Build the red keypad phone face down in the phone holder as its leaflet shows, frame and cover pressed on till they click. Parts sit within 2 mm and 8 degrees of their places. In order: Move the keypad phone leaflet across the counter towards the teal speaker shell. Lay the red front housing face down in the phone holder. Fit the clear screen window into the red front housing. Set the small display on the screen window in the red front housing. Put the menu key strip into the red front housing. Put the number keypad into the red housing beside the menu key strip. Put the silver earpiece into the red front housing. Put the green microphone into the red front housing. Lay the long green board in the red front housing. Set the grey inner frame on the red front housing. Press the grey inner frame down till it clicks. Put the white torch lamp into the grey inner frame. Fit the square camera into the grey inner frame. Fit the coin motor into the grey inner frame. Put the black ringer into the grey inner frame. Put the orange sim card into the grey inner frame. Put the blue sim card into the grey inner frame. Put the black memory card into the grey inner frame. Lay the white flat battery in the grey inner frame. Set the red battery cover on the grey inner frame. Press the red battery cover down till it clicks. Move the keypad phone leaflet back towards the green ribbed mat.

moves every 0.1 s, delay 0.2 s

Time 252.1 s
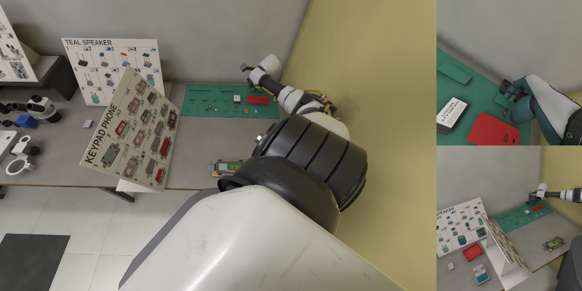C560 R547660430498600500509500600018t515531624i524563625m506563625r490540565l479539559e561593327 E450560

Rt500498501i500501501m500501501r500500501
Rm500501500
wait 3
R499498499
hold
hold
R500498498
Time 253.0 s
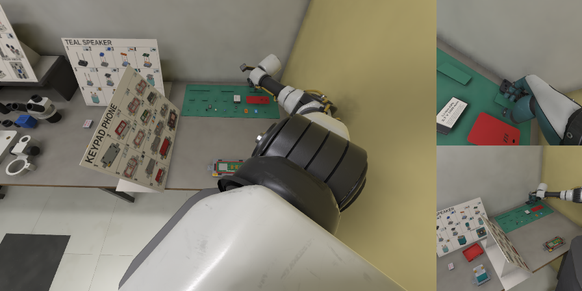C560 R547660430498600500509500600019t515530625i524564626m506564625r490540566l478539560e561593327 E450560

R503498499501500500500
R508499503502501500500
R512500505503501500500
R513500506504501499500
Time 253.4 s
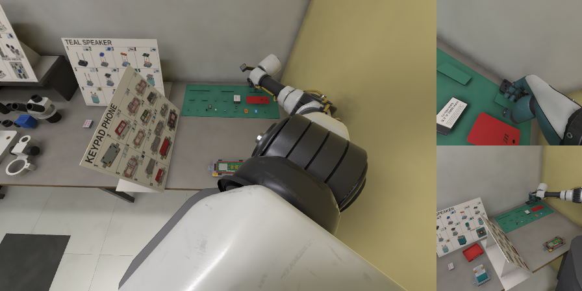C560 R548660430498600501509499600019t515530625i524564626m506564625r490540566l478539560e561593327 E450560

R513500506504501499500
R513500506504502500500
R514500506504502500500
R514499506504502499500
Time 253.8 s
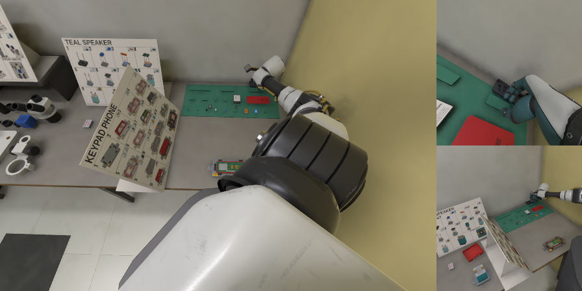C560 R554661434498600506511495599019t515530625i524564626m506564625r490540566l478539560e559594328 E450560

R512500505504501499500
R511502504503501500500
R508502502502501500500
hold
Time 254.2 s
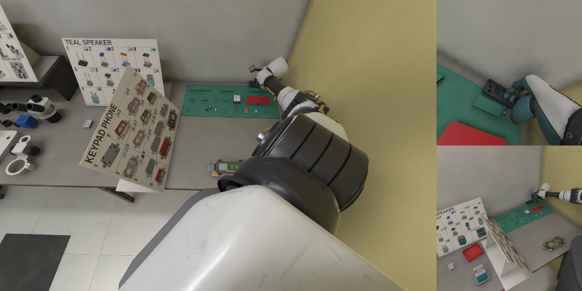C560 R560662437499599511513489599019t515530625i524564626m506564625r490540566l478539560e555595329 E450560

hold
hold
hold
hold
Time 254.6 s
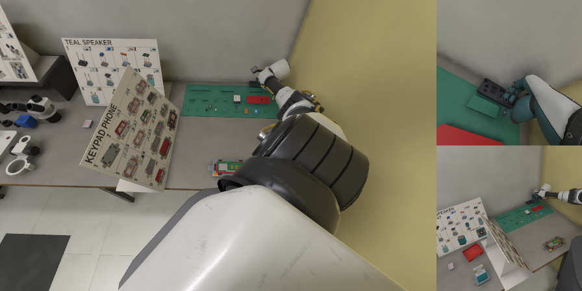C560 R561663438499599512514488598019t515530625i524564626m506564625r490540566l478539560e554595330 E450560

hold
R499497497
hold
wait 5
R500501499501500500500
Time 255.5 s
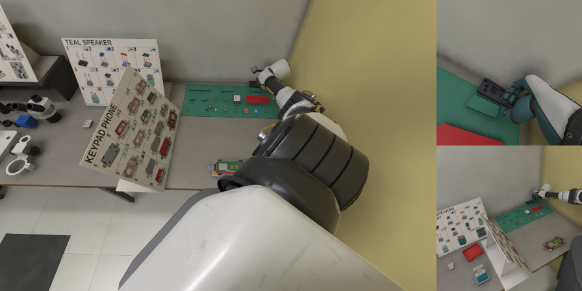C560 R561663438499599512514488598019t515530625i524564626m506564625r490540566l478539560e554595330 E450560

R500506501
R499508500
R498506498
R499502497
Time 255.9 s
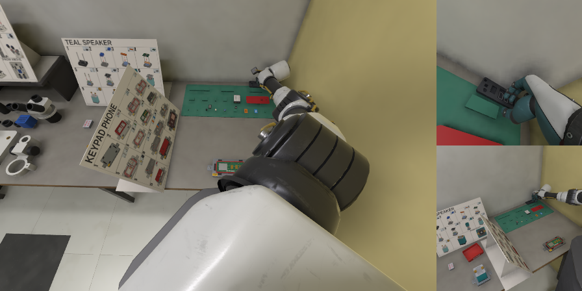C560 R562666439499599513514487598019t515530625i524564626m506564625r490540566l478539560e549595332 E450560

R499499496
hold
Rt500506500i500493500m500495500
hold
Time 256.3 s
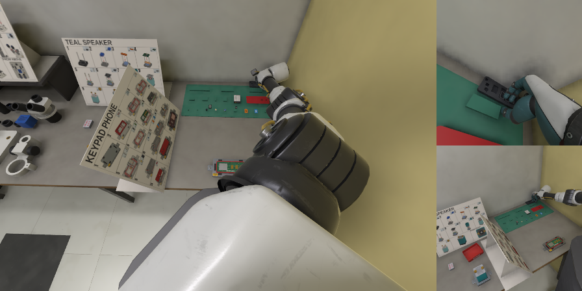C560 R562667439499599513514487598019t515530625i524564626m506564625r490540566l478539560e547595333 E450560

Rt500506499i500493499m500495500
Rt500507499i500493499m500495500
Rt500506500i500494500m500495500
Rt500499500i499500500m500495500
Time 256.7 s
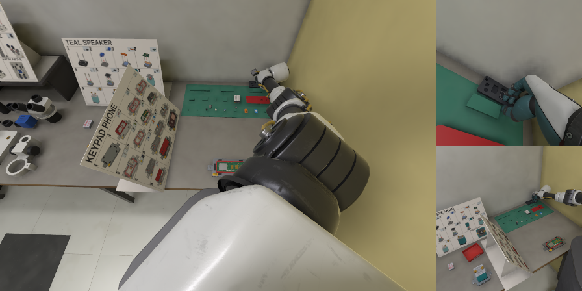C560 R562667439499599513514487598007t515535624i524555626m506558625r490540566l478539560e547595333 E450560

Rt500503499i499498499m500499499
Rt500509497i499495498m500497498r500500499l500500499
Rm500498498r500500497l500500497
hold
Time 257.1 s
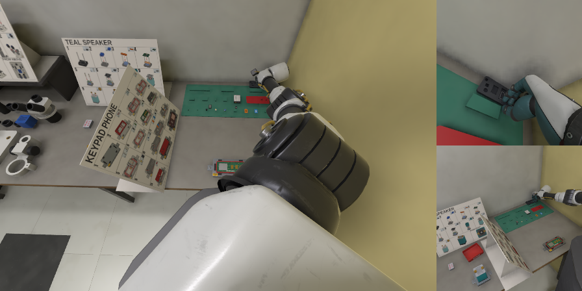C560 R562667439499599513514487598004t515536625i524554626m506555625r490540566l478539559e547595333 E450560

Rr500500497l501500497
Rr500501498l501501498
Rr500501498
hold
hold
